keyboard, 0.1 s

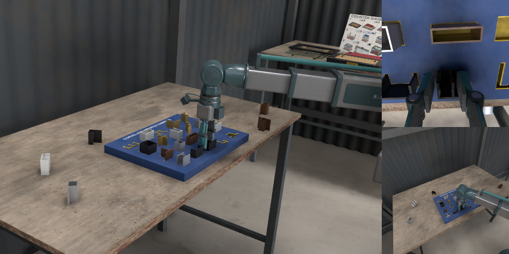R 86 563 1352, 0 100 1, 55 -1 83, 30. Base. Camera 1465, 2 36 93, 100 -6 0

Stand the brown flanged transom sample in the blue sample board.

> r7
